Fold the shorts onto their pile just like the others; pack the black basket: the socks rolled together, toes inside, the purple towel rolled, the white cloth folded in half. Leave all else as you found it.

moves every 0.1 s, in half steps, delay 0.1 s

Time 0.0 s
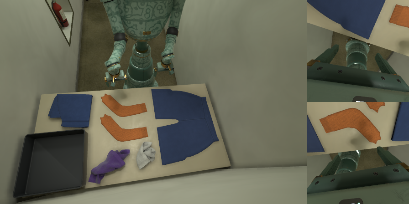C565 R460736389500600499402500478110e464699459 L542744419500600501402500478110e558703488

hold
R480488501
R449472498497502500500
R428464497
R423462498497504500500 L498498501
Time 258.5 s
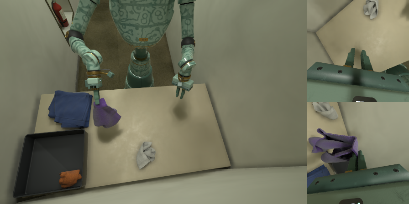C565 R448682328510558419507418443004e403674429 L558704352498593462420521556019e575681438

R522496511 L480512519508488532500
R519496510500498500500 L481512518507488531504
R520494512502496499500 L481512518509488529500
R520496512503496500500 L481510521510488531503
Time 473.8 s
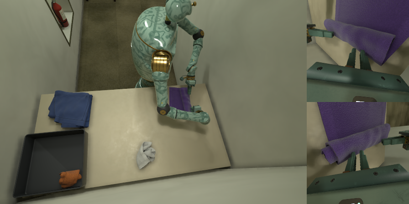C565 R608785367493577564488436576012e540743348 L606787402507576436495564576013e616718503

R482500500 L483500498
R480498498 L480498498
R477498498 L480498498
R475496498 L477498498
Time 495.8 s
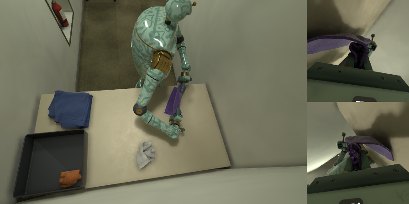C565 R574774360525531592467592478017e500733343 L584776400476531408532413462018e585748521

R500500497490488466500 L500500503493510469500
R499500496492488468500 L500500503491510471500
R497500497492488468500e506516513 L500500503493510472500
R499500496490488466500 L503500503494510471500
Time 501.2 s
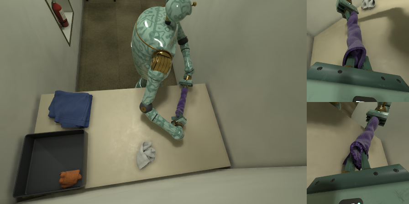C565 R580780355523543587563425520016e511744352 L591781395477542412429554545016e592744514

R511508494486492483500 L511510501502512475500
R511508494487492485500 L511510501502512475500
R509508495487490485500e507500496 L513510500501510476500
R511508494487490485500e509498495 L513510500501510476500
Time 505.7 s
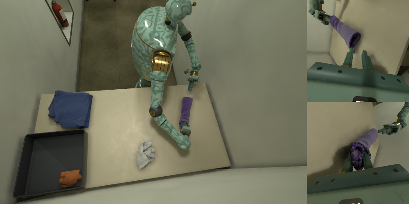C565 R588783336521553582513415552025e527740342 L607785410479552417493584554025e599738522

R496484485 L505486519
R496482485 L504482517
R494480487501500502500 L504480517
R495480488 L502480519
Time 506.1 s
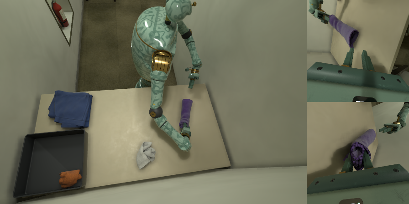C565 R588780332521553582513415552025e527738339 L609782414479552417493584554025e600736527

R495480488 L501480517
R498486494 L500488510
hold
hold
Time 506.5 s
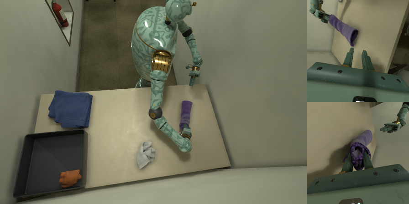C565 R587776330521553582514415551025e526735337 L609778417479552417493584554025e601734530

hold
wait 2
R498500501500500500492
hold
R500498500500500500492
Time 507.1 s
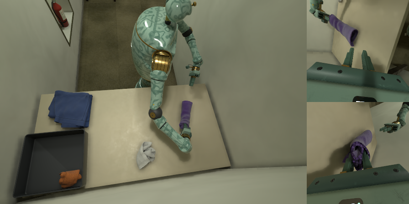C565 R587776330521553582514415551020e526735337 L609778417478552417493584554025e601735530

R500498500
R500498500500500500492
hold
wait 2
R498500501500500500493
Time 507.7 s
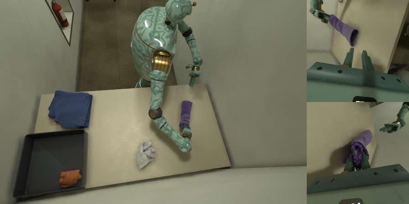C565 R587776330521553582513415552016e526735337 L609778417478552417493584554025e601735530

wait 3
R500498500503508510500
R502496499505516522500
R502496499504518527500
R502496499504518527500
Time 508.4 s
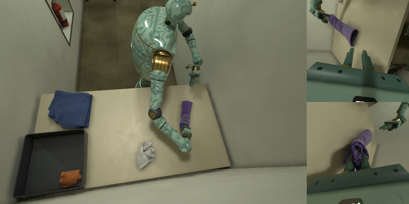C565 R587776330521553582523416549016e525734336 L609778417478552417493584554025e601735530

R503498500504520527500e496498498
R501500502504520527500
R503500500504518527500
R504500499504518527500
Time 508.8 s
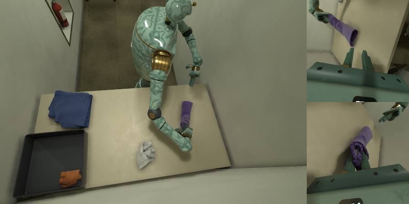C565 R588776330521555580548422541016e524733335 L609778417478552417493584554025e601735530

R509504498503520526500
R512508498502518524500
R513512497502518527500
R515516496502520527500
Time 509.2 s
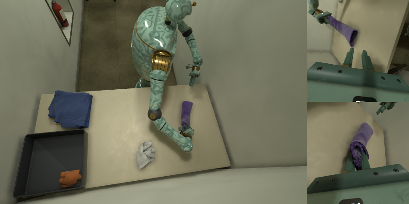C565 R589777330521557579565431532016e525732334 L609778417478552417493584554025e601735530

R516514497501518523500
R516514497500514518500
R516514497499510514500
R516514497499508511500
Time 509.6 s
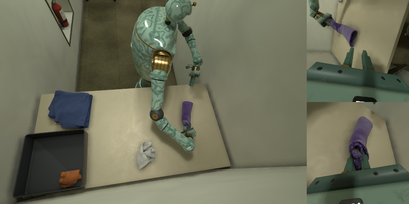C565 R593781329521560577580445522016e529732333 L609778417478552417493584554025e601735530

R516514497500508510500
R517514496499508508500
R517514496498506510500
R517514496498506510500
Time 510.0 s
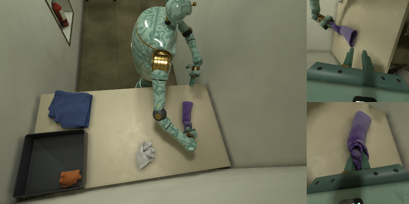C565 R596784328520562576584450518016e533732334 L609778417478552417493584554025e601735530

R517516496498508510500
R517516496499508508500
R512510498
hold
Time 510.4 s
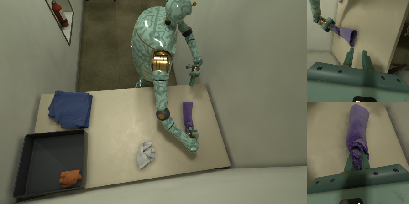C565 R600787327520564575588455515016e539732334 L609778417479552417493584554025e601735530

hold
hold
hold
hold
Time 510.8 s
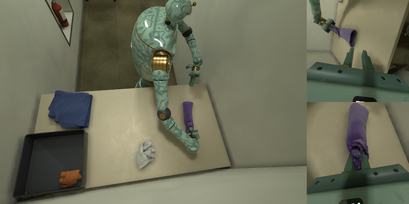C565 R601787327520564574588456515016e540732335 L609778417478552417493584554025e601735530

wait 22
R497500500498500501511
R493502498498500501521
R492502499
R492500499500502500511
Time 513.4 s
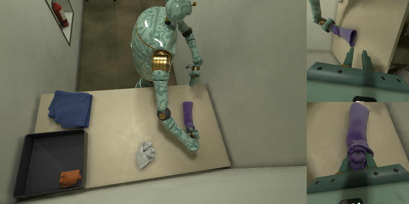C565 R600788327519564574589456515037e539732334 L609778417478552417493584554025e601735530

R492500499
R492500499
hold
hold
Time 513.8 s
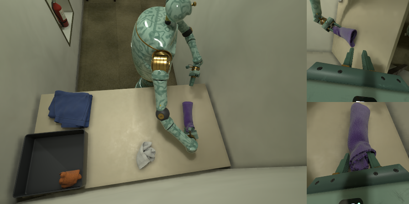C565 R598788327520564574589456514048e537732334 L609778417478552417493584554025e601735530

hold
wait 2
R497494490
R495486481502498499500
R494484477
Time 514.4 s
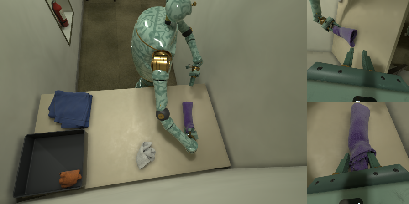C565 R598787325520564574589456514048e537731334 L609778417478552417493584554025e601735530

R494482477
R495482478
R493482479
R495480478
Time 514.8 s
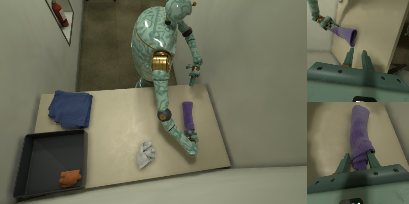C565 R597783320520564575588455515048e540727331 L609778417478552417493584554025e601735530

R493480479
R495480481
R493480479
R495478481
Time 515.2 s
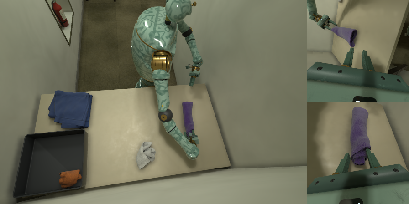C565 R596779316520564575588456515048e541725329 L609778417478552417493584554025e601735530

R494478484
R497486490
hold
hold
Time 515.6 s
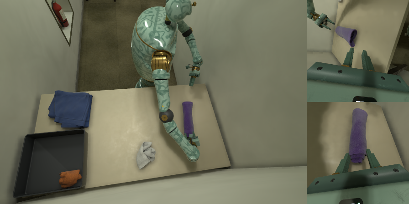C565 R595776313520564575588456515048e541722328 L609778417478552417493584554025e601735530

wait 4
R500498500501502504500
R500498500500504510500
R501498502499508514500
R501498502497510518500
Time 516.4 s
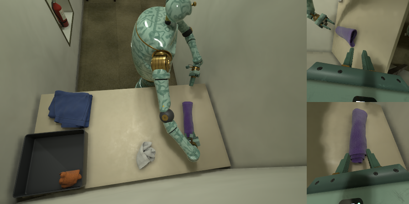C565 R595776313518564575590459513048e542722327 L609778417478552417493584554025e601735530

R501496502498514523500e498504501
R503496500496516527500
R504496502496518529500
R505496503494522534500e496500498
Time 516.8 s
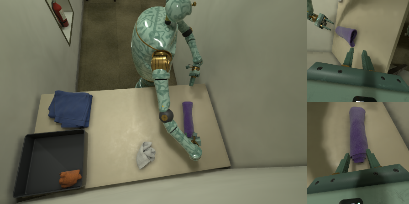C565 R596775313515568571597474505048e541722327 L609778417478552417493584554025e601735530

R505496503494526536500
R505496503492530540500e497500500
R507494505490534542500
R506494508489536543500e496498498
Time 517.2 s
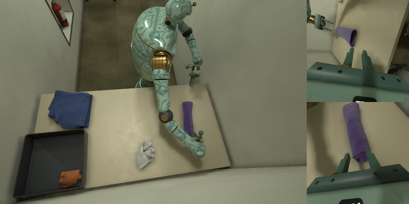C565 R597775314508575566599501486048e540722327 L609778417478552417493584554025e601735530

R506494508486540543500e497498500
R508494509484544544500e497498500
R507494512483546542500e496498498
R509494514482550541500e495498497
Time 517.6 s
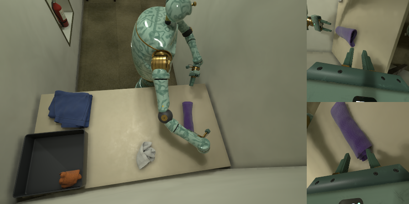C565 R599774315500583556585529457048e539721327 L609778417478552417493584554025e601734530

R509494514479554541500e495496497
R507494515478556539500e495496497
R507494518477556535500e495496497
R507494521477560532500e495496497
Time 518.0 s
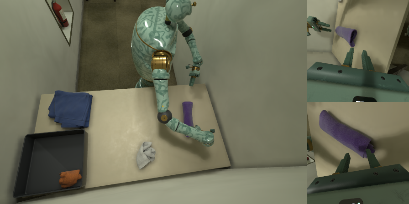C565 R601772319493590542545541420048e538720326 L609778417478552417493584554025e601735530

R506492523477562529500e495496497
R506494523476562528500e495496497
R506494526475562523500e495496497
R506494529477562519500e493496498
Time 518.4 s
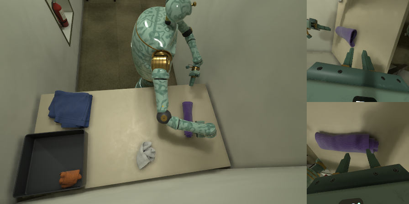C565 R602771323490595531502531405048e537719325 L609778417478552417493584554025e601735530

R503494529479564515500e493496498
R503494529479562512500e493496498
R501494530479560509500e496496498
R503494532479558507500e496498498
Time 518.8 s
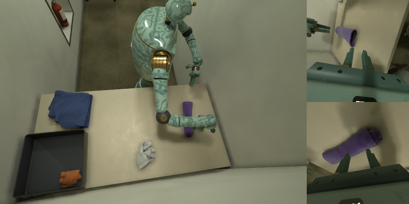C565 R603770329490598519456513411048e536718325 L609778417478552417493584554025e601735530

R500494531483556504500e496498498
R499494530486554501500e495496497
R499496530487552500500e495496497
R497496531489548499500e496498498
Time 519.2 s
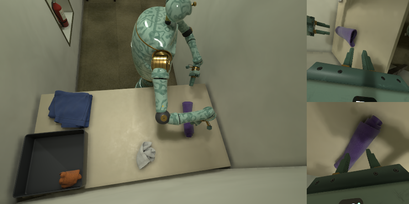C565 R603769337493599508420499441048e535718324 L609778417478552417493584554025e601735530

R497494528490546498500e496498498
R496496527493542498500e496498498
R495496525495538497500e496498498
R495496522495532497500e497498500
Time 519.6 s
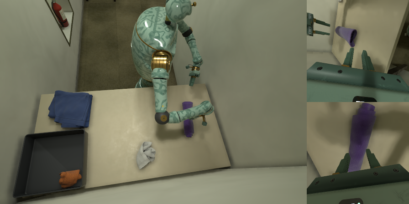C565 R602768343497600503405498470048e534717323 L609778417478552417493584554025e601735530

R495496519496528498500
R497496518497524497500
R497496515497520497500
R496498511499516498500
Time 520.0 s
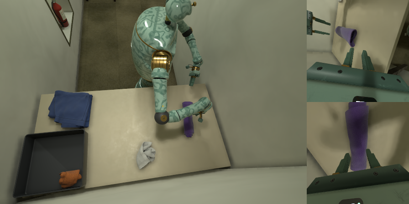C565 R602768346499600501401499488048e533717323 L609778417478552417493584554025e601735530

R498498507499510498500
R498498504499506498500
hold
hold
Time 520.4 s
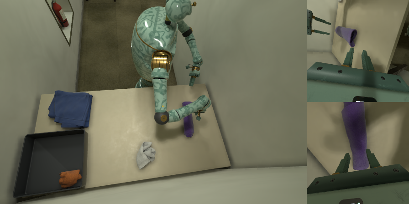C565 R601767348500600500400500497048e533716323 L609778417478552417493584554025e601735530

R500524500501504502526
R500550503501508502540
R500560503500508500540e491540523
R498558501500508500521e489540525
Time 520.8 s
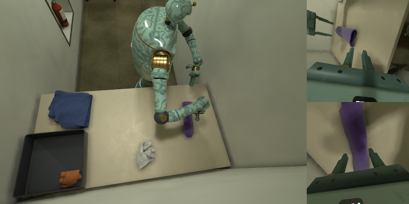C565 R601773348499600500400499501077e533719325 L609778417478552417493584554025e601735530

R498558501
R498558501
R498558501
R500552500
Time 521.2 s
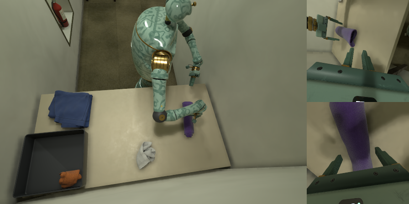C565 R601786349499600501400499504098e531727330 L609778417478552417493584554025e601735530

R499532498
R498510501
hold
hold
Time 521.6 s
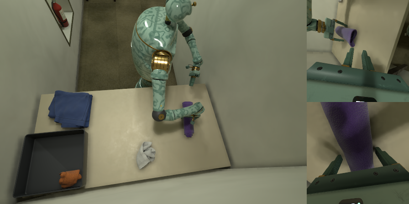C565 R601793349499600500400499504098e531730332 L609778417478552417493584554025e601735530

hold
R500500500500500500496
hold
R500498500499500498496
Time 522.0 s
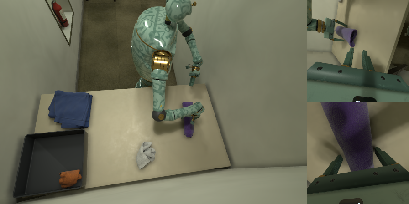C565 R601793349499600500400499504094e531730332 L609778417478552417493584554025e601735530

hold
R499500498500500500496
hold
hold
